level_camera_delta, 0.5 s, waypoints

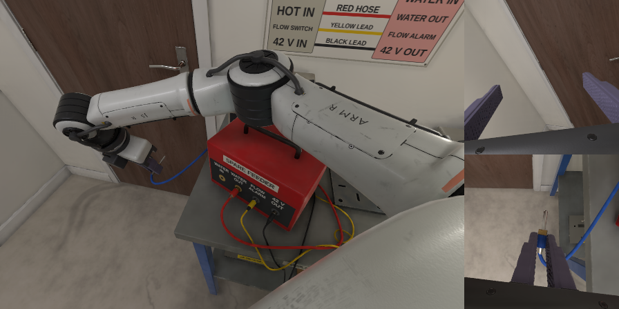R -217 446 378, 14 93 35, 93 0 -37, 14. L -426 -33 88, -36 15 92, 90 31 30, 128. Base. Head -29 46. Camera 1362, 0 72 69, 100 0 0

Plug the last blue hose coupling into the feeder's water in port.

R567438453496521502486 B500500500
